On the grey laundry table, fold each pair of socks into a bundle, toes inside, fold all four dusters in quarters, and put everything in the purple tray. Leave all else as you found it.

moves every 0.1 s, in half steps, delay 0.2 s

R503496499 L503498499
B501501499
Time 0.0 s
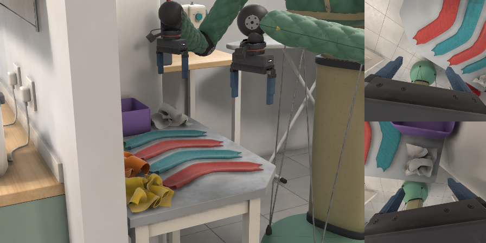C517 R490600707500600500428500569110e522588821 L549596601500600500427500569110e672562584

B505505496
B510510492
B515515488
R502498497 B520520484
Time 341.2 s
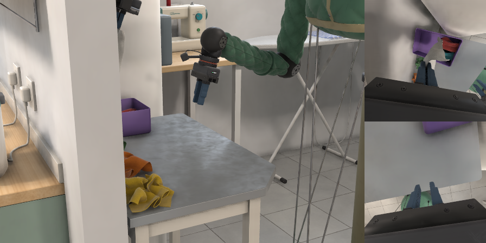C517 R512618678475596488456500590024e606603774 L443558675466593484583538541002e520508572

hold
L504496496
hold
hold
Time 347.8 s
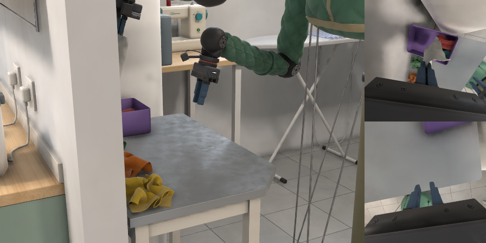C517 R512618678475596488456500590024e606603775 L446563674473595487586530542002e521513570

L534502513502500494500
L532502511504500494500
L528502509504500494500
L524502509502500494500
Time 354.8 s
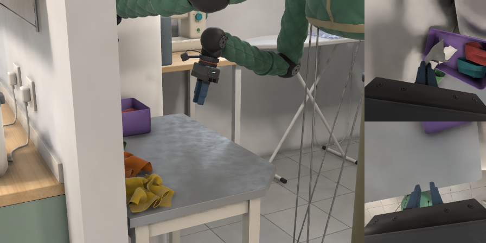C517 R512618678475596488456500590024e606603775 L422582663456587478578549539002e521517574

L530452511504500490500
L530452513504500492500e494482506
L532452511504500492500
L534448507504500490500
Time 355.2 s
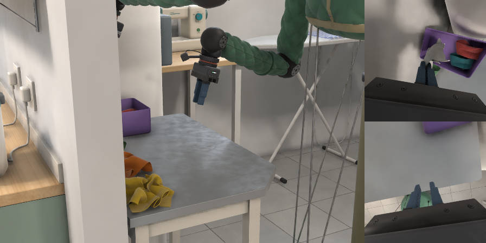C517 R512618678475596488456500590024e606603775 L428573665461590481581543540002e521514572

L536446501504500490500
L540446497504500492500
L540452493504500492500
L540462489504500490500
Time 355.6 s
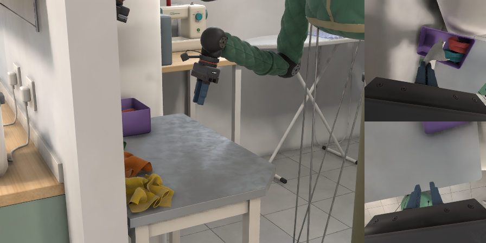C517 R512618678475596488456500590024e606603775 L435562667467593484583537541002e521509569

L541474481504500492500
L541486473502500492500
L541492461502500494500e513502460
L546494452502500494500e518502451
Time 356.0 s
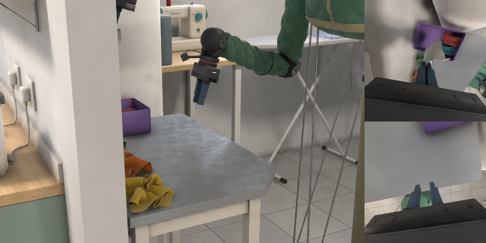C517 R512618678475596488456500590024e606603775 L443555664472595487585531542002e522508563

L550494442502500494500
L554494434502500494500
L555494428502500494500
L551496428502500494500
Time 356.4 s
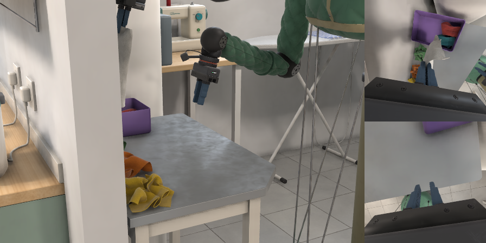C517 R512618678475596488456500590024e606603775 L453555653476596488586527542002e526508551

L549496428502498494500
L546496430502498494500e538502435
L547498428502500494500e542502433
L542502431502500494500e542506439
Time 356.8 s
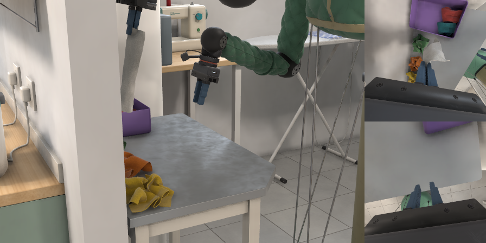C517 R512618678475596488456500590024e606603775 L462554640479597490587524543002e534510536

L542506429502500496500e546508440
L543508425502500496500e550506438
L543512421
L543518421502500496500
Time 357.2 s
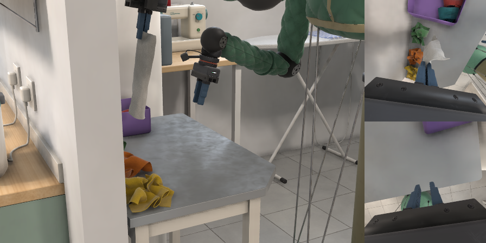C517 R512618678475596488456500590024e606603775 L472556623482598492588520544002e544511521

L543520425
L541524425500500496500
L538526431500500496500
L534526439
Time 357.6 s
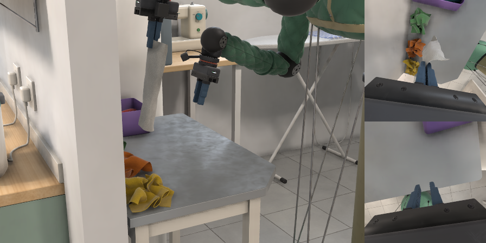C517 R512618678475596488456500590024e606603775 L481560606484598493588517544002e557512507

L530526451502500496500
L523526461
L519526471
L515528480500500498500e518506489
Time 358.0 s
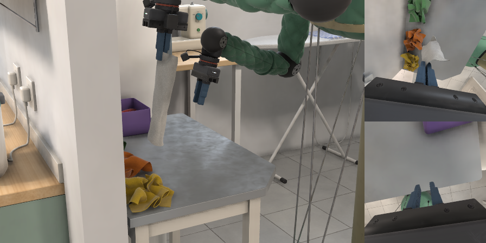C517 R512618678475596488456500590024e606603775 L487566594487599494589515544002e569514498

L512528486
L510530488
L510532490
L508530494
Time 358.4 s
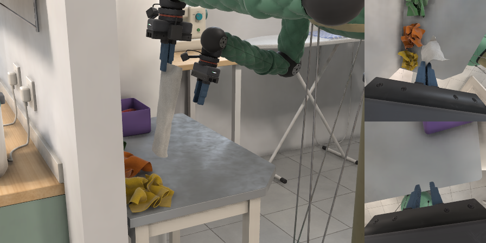C517 R512618678475596488456500590024e606603775 L490573589488599494589514544002e574516494

L510526500500500502500
L516524507
L524520511498500504500
L531518515498500504500
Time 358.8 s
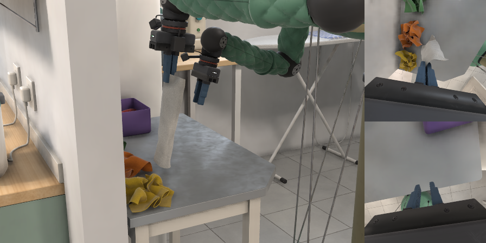C517 R512618678475596488456500590024e606603775 L492580588487599494589514544002e577519494

L527514515498500504500
hold
hold
L502498500
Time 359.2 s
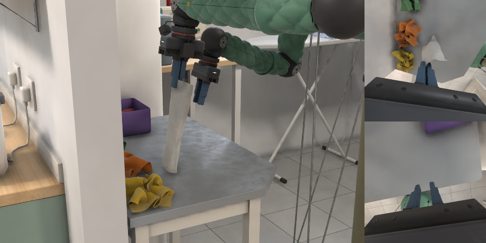C517 R512618678475596488456500590024e606603775 L497584591484598492588518543002e579522493

hold
hold
hold
L502496502
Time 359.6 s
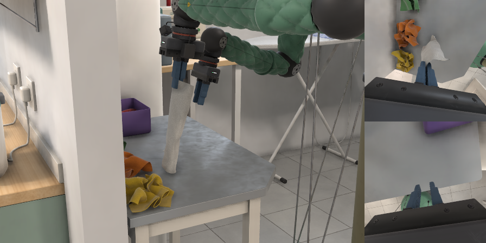C517 R512618678475596488456500590024e606603775 L497584591484598492588518543002e579522493

hold
hold
hold
L520506511
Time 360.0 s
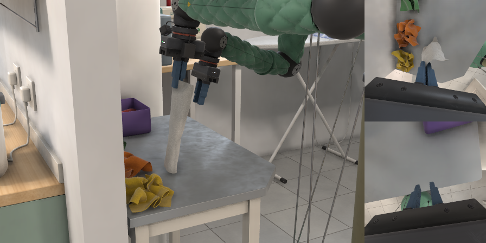C517 R512618678475596488456500590024e606603775 L497584591484598492588518544002e579522493

L537516519498500502500
L543522524498500506500
L541522521e506514502
L541526519498500504500
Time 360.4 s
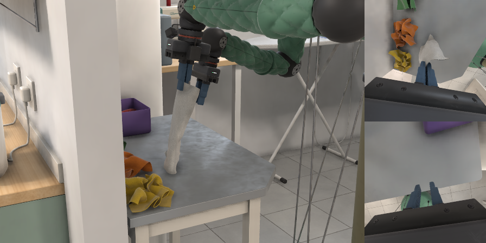C517 R512618678475596488456500590024e606603775 L501586594483598491588519543002e580524494

L535528517496500506500
L533532517496500508500
L535536517498500508500
L535538517498500508500
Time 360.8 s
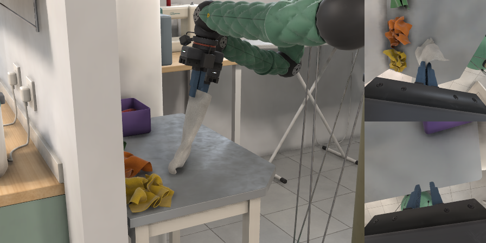C517 R512618678475596488456500590024e606603775 L509592598479597489587524543002e582527494

L537540517496500508500
L535542517496500506500
L533544519496500506500
L533544519496500508500
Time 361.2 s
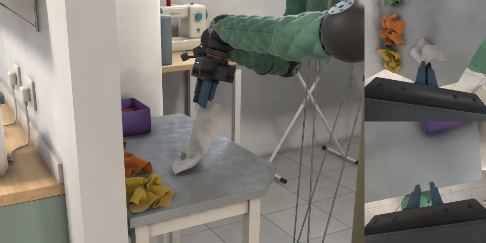C517 R512618678475596488456500590024e606603775 L517601601473595487586530542002e584533495

L533540517496500508500e506526510
L533542515498500508500e506524510
L529540515498500508500
L529538515496500508500
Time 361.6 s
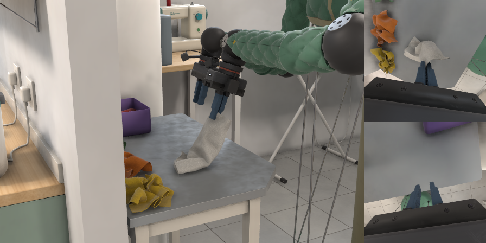C517 R512618678475596488456500590024e606603775 L523611605468594484584535541002e586540498

L528534513496500508500
L528534513496500508500
L526534513496500508500
L526532513498500508500
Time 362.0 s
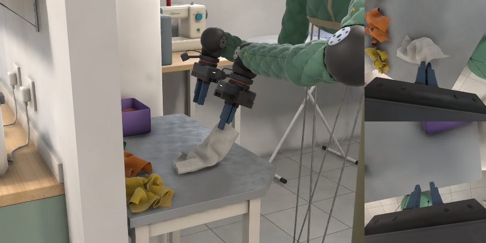C517 R512618678475596488456500590024e606603775 L529620607464591482582541541002e588546500

L526532513498500506500
L526532513496500506500
L524532511496500508500e502520514
L522528509496500508500
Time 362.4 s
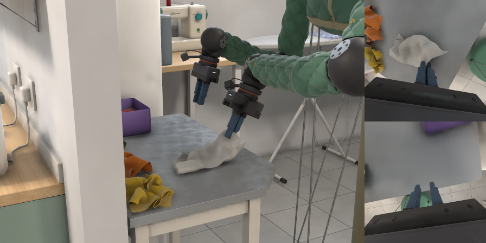C517 R512618678475596488456500590024e606603775 L534627610459589480580545540002e590552503

L520524509498500508500
L516520509498500508500
L512512506496500506500
L508506504498500504500
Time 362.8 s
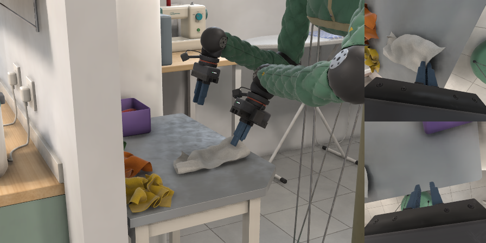C517 R512618678475596488456500590024e606603775 L539634612454586478577551539002e592557506

hold
hold
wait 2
R499498484502492498497
R495498468502486498500
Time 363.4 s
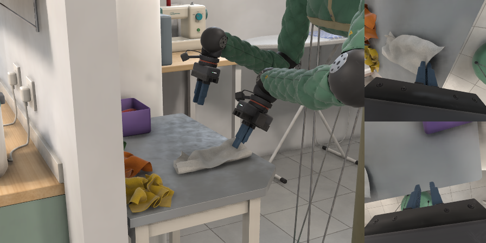C517 R512618678475596488456500590024e605603775 L539635613452585477576553538002e592559507

R494498456502484498500 L502498500
R492498452502484496500
R490498446502482496497
R492498440502482496494
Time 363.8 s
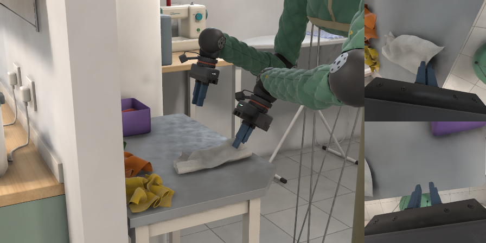C517 R511618672477597487449499586021e600604771 L539635613452585477576553538002e592559507

R490498436502484498500
R488498436502484498500
R490498432502484496500
R490498432502484496496
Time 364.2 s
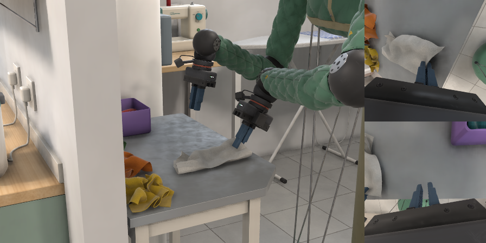C517 R509619659482597487438499579015e590606762 L540635613452585477576553538002e592559507

R490500432502482498500
R490500432502482498500
R492500432500484496500
R492500434502484496500
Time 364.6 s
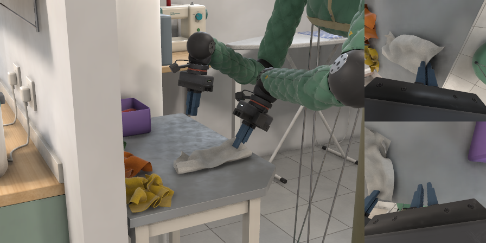C517 R506619644486598487429499570011e580607751 L540635613452585477576553538002e592559507

R494502434504484496500
R496506432504482496496
R498510430504482496500
R499514426504482498489
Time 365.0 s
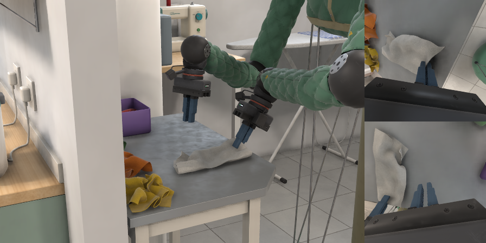C517 R504620629490599488421499561011e571607738 L540635613452585477576553538002e592559507

R500518428504484498500
R500522434506484496500
R498522444506482496500
R497522458504484496500
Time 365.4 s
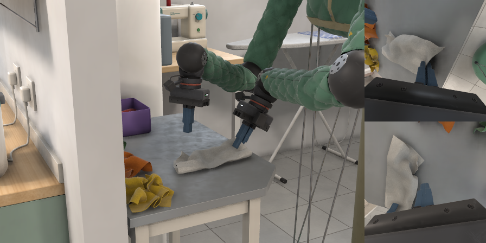C517 R504624613494599491414499550000e563606725 L540635612452585477576553538002e592559507

R497524472502490498500
R497530478
R496528486
R496528490
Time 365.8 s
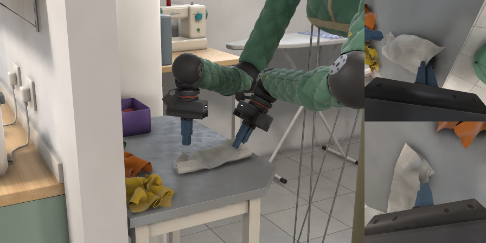C517 R503630603497600494409500540000e559604717 L540635613452585477576553538002e592559507

R494524494
R492520498
R492518498
R492514500
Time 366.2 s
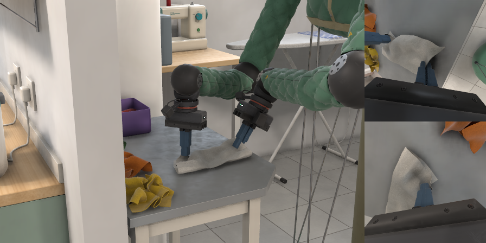C517 R502636600497600494408500540000e559604714 L540635613452585477576553538002e592559507

R492510498
R492506498
R494502498
R492500498
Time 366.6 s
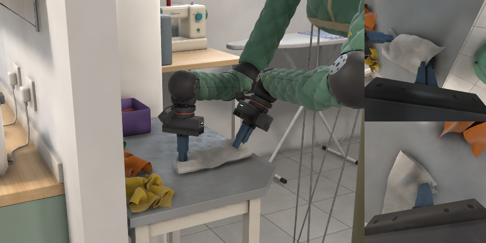C517 R500640599497600494408500540000e559604714 L540635613452585477576553538002e592559507

R490500498
R488502498
R490500500
R492500500
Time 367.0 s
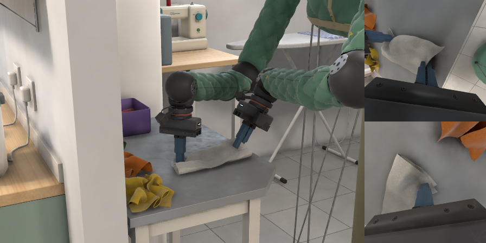C517 R498640598497600494408500540000e557603712 L540635613452585477576553538002e592559507

R492500500
R494500500
R496500500
hold
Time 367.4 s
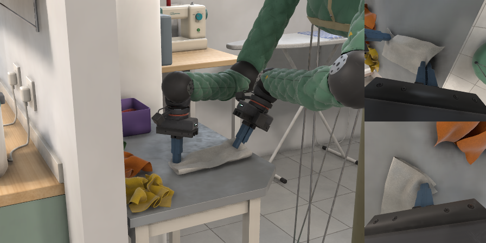C517 R495640598497600494408500540000e556602711 L540635613452585477576553538002e592559507

hold
hold
R498500500
R494500498
R488500498
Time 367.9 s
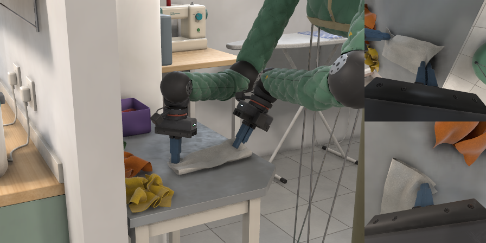C517 R495640597497600494408500540000e556602711 L540635613452585477576553538002e592559507

R486500498
R486500498
R486500496
R486500496
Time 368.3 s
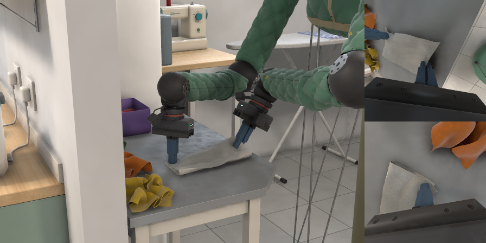C517 R492640596497600494408500540000e554601710 L540635613452585477576553538002e592559507

R486500498
R488500500
R490500500
R494494502
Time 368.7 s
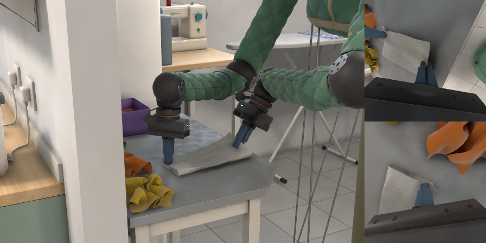C517 R490640595497600494408500540000e552600708 L540635613452585477576553538002e592559507

R496488502
R498480504
R500470506
R500462512498504502500
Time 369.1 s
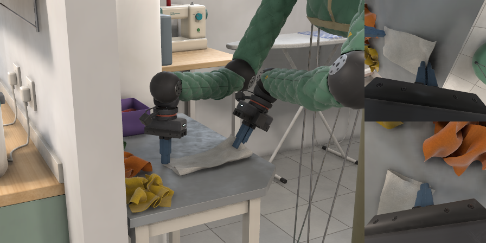C517 R488639595497600494408500540000e551600707 L540635613452585477576553538002e592559507

R499456520498510502500
R501450532498512502500
R501448542496514500500
R500454548496512500500
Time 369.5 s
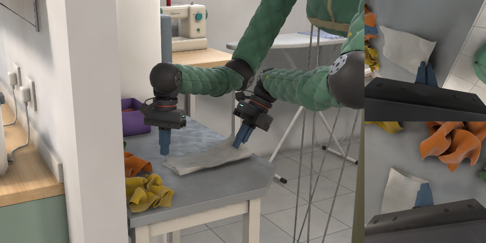C517 R487632597496600493410499543000e551600709 L540635613452585477576553538002e592559507

R500462554498512502500
R504476558498514504500
R508486564496518504500
R511490576496518504500
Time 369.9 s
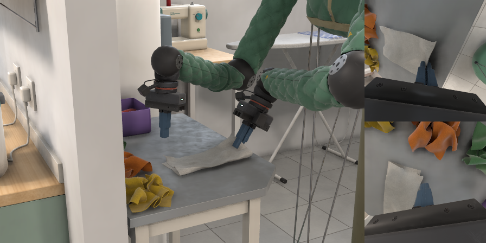C517 R487623607494599491414500552000e553601716 L540635613452585477576553538002e592559507

R517490585498518502500
R521492595498518502500
R523492599496518504500
R524494603496518504500e555510576
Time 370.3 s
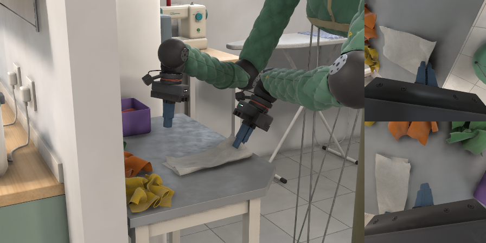C517 R489620622491599490422499562000e560604729 L540635613452585477576553538002e592559507

R524494603496518504500
R525494599498518504500
R523494595498518504500
R521496585496518504500
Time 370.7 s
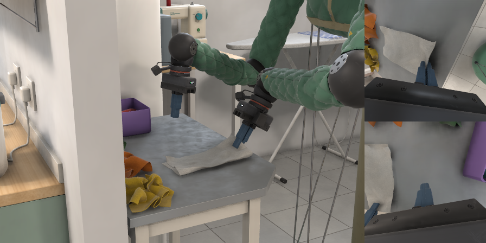C517 R493619641487598488430499571000e573606746 L540635613452585477576553538002e593559507

R519496575496518504500
R518496563498518504500
R512498546498516504500
R507498526498510502500
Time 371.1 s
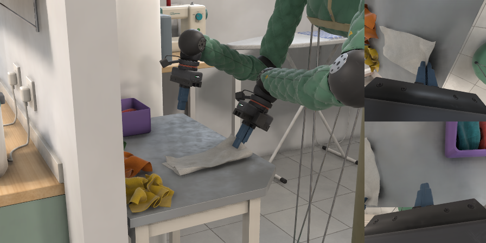C517 R499618662482597487442500581000e585605761 L540635613452585477576553538002e592559507

hold
hold
hold
L496490498502500494500
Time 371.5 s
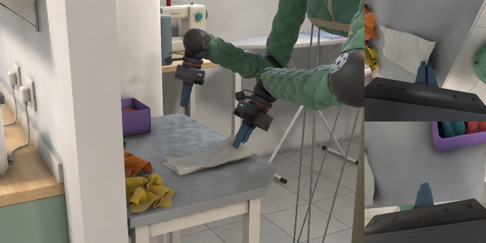C517 R500618669479597487448500585000e590605766 L540635613452585477576553538002e592559507

L492480494504500488500
L486474492506500486500
L484470491508500486500
L482468489509500484500
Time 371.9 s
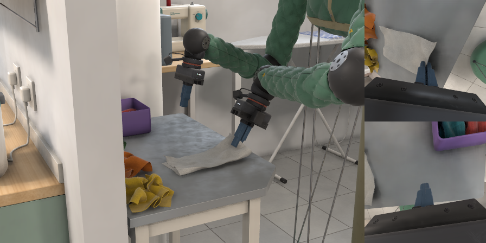C517 R500618669479597487448500585000e590605766 L539633612456587478578549539002e592557506

L480468487507500484500
L478468487506500486500e484466485
L478470489506500486500
L478470489509500484500
